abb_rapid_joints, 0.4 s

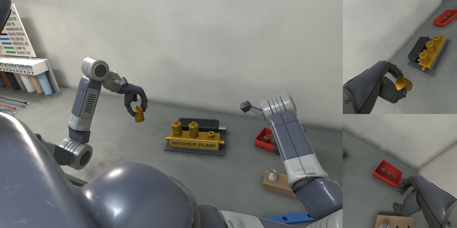R joints 45 72 -72 78 43 -74 41, 636 -284 93, 1 0 -100, 97 -23 1, 30, tips 15 24 124, 24 69 126, 6 69 125, -10 40 66, -21 39 60. L joints 25 51 -21 102 27 -110 4, 532 222 177, 0 0 -100, -99 17 0, 30, tips 15 -24 124, 23 -70 125, 6 -69 126, -10 -43 56, -22 -42 51. Torso joints 588. Base. Camera -1 -333 594, 69 51 -51, 54 -84 -11
T_ROB_R: MoveAbsJ [44.8,71.6,-72.2,77.8,43.2,-73.8,41.4], vmax, fine, tool0;
T_ROB_R: g_MoveTo 29.9;
T_ROB_R: Set_thumb [14.9,24.2,124.2];
T_ROB_R: Set_index [23.7,69.0,125.5];
T_ROB_R: Set_middle [6.4,69.4,125.2];
T_ROB_R: Set_ring [-9.7,39.9,65.8];
T_ROB_R: Set_little [-21.0,39.5,59.5];
T_ROB_L: MoveAbsJ [24.5,51.0,-21.4,101.8,27.3,-109.9,3.8], vmax, fine, tool0;
T_ROB_L: g_MoveTo 30.4;
T_ROB_L: Set_thumb [15.0,-23.9,123.9];
T_ROB_L: Set_index [23.5,-69.8,125.3];
T_ROB_L: Set_middle [6.0,-68.7,125.6];
T_ROB_L: Set_ring [-9.9,-43.1,55.8];
T_ROB_L: Set_little [-22.0,-42.2,51.1];
Set_torso [588.2];
Set_base [0.0,0.0,0.0];

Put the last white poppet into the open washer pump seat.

T_ROB_R: MoveAbsJ [54.5,66.7,-75.4,94.7,39.7,-80.1,47.4], vmax, fine, tool0;
T_ROB_R: g_MoveTo 30.2;
T_ROB_R: Set_thumb [15.0,24.0,124.2];
T_ROB_R: Set_index [23.7,68.8,125.5];
T_ROB_R: Set_ring [-9.8,39.8,65.8];
T_ROB_R: Set_little [-21.6,39.5,58.9];
T_ROB_L: MoveAbsJ [24.6,50.9,-21.5,101.7,27.2,-109.7,3.7], vmax, fine, tool0;
T_ROB_L: g_MoveTo 15.4;
T_ROB_L: Set_thumb [16.6,-38.1,120.6];
T_ROB_L: Set_index [22.4,-60.7,123.3];
T_ROB_L: Set_middle [5.9,-61.8,123.5];
T_ROB_L: Set_ring [-9.9,-43.3,55.5];
T_ROB_L: Set_little [-21.4,-41.8,51.1];
Set_torso [589.3];
Set_base [0.1,0.0,0.0];
